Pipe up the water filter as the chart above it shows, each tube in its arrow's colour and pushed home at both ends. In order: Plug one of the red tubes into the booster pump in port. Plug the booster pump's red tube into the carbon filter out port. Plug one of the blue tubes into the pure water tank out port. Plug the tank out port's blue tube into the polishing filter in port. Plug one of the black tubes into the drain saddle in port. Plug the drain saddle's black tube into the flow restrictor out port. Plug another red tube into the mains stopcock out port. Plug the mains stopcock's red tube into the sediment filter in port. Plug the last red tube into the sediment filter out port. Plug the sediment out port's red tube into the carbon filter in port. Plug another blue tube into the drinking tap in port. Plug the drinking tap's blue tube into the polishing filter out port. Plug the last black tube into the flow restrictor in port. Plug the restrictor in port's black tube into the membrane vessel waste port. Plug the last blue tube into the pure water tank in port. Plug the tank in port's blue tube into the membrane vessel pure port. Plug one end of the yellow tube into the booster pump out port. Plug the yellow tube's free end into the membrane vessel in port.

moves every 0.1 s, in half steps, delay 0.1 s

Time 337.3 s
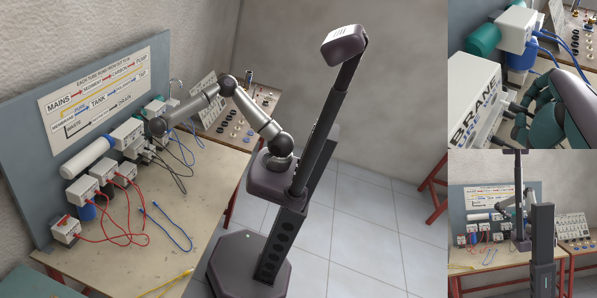C538 R437722538455588515532500595001t518534606i519556608m507545562r490544555l478542550e524644544

R485500507
R487498506
hold
hold
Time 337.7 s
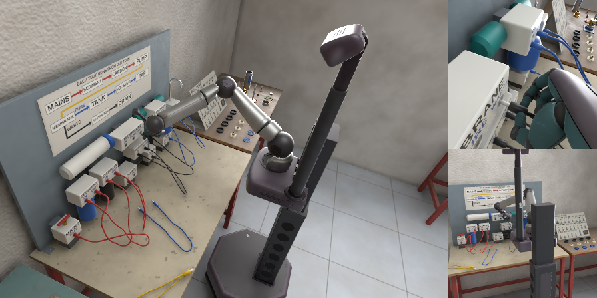C538 R435722539456589515532500595001t518534606i519556608m507545562r490544555l478542550e523645543

Rt502516490i505480485m500500501r500500501l500500501
Rt502520487i505477482
Rt503523485i507475479
Rt503525483i507473476
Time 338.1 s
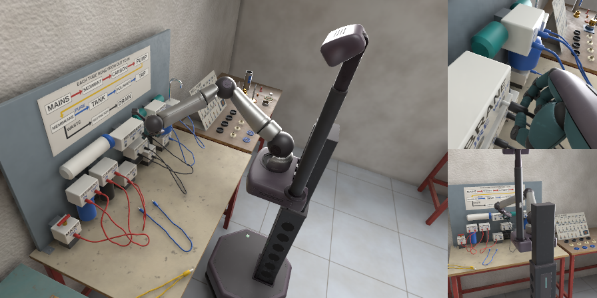C538 R435722539456589515532500595001t518534606i519556608m507545562r490544556l478542551e523645543

Rt504528480i508471473
Rt504529479i508470471
hold
hold
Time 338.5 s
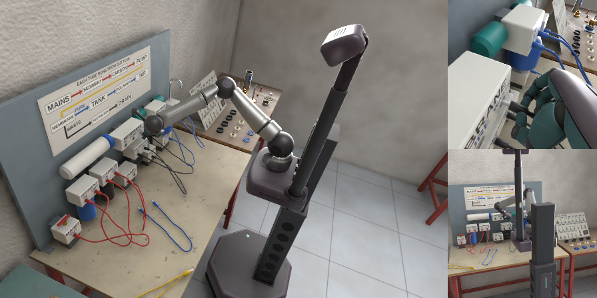C538 R434722539456589515532500595001t518535605i518557608m507545563r490544556l478542551e523645543

R501498502500508500500
R499498503500514500500
R494498505
R489496505
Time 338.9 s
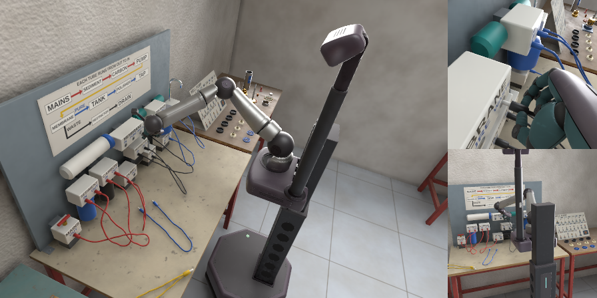C538 R434722539457589516536500593000t517536605i519557608m507545563r490544556l478542551e521646542

R484496507
R480496509
R478496510
R477498508
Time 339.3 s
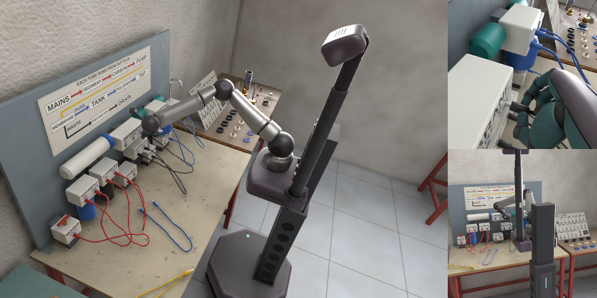C538 R433722540458589517538500593000t516536605i518558607m507545563r490544556l478542551e520647541

R475496509t507526481
R474496510t507526479i508468473
R474496510
hold
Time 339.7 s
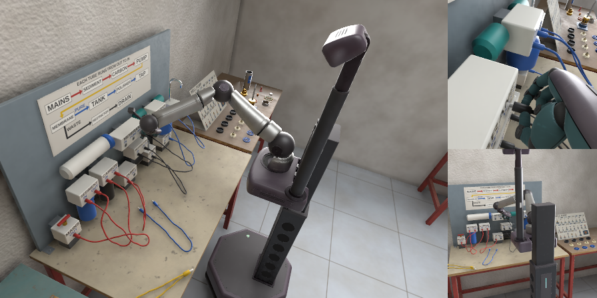C538 R431722540458589517538500592000t513538603i518559607m507545563r490544556l478542551e519649540

Rt509525482
hold
hold
hold
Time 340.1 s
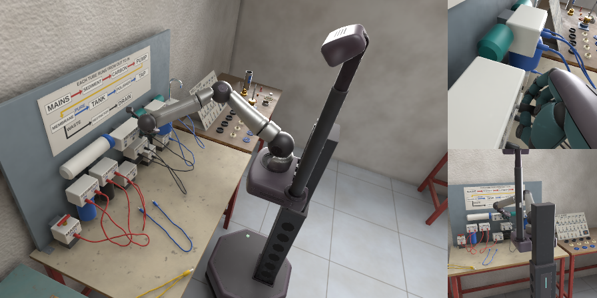C538 R429722541457589517538500592000t514538603i518559607m507545563r490544556l478542551e519649540

R497496503t508524483i508469476
R499498503t506515491i505477486m500498503r499499502l500499501
R501498502t504500500i501495497m500498508r500498506l501499504
R504498500t503493503i499504500m500499507l501498505
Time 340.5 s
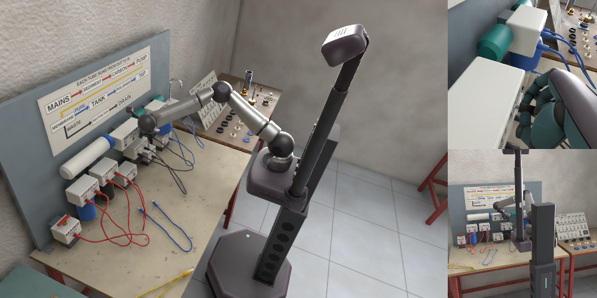C538 R430722541457589517538500592000t514538603i518559607m507544564r490543557l478541552e519649540

R514498496499506498500t503492503i499506500m500500506r500499504
R527500492499510498500t503492503m500500505r500500502
R543502487499512498500t501497501m499500505r500500502l500500502
R549500487i500500501m499501506r500500502
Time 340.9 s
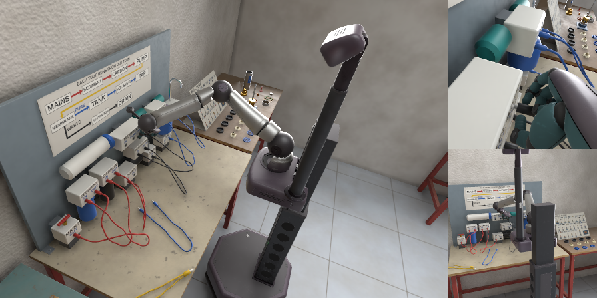C538 R431722540458589518541500591009t518529607i518564608m507543571r490541562l478540556e519648540

R542498490t500501499i500499500m499501506r500500502l500500502
Rm500501505
Rt500501500m501500500r500499501l500500501
Rm500500498r500499501
